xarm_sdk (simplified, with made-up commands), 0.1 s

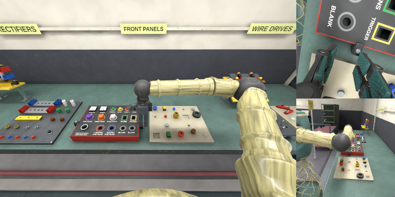R 588 -88 897, 1 1 -100, 98 -21 1, 44. Base. Head -12 38. Camera 123 -18 1432, 77 -16 -61, -21 -98 0
arm.set_servo_cartesian([588.1, -87.6, 897.5, 179.7, -0.4, 78.0])
arm.set_gripper_position(333)
base.move(0.0, 0.0, 0.0)
head.move(-12.0, 38.3)

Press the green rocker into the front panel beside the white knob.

arm.set_servo_cartesian([562.8, -129.9, 894.0, 180.2, -0.2, 77.9])
base.move(0.0, -0.2, 0.0)
head.move(-11.9, 38.3)
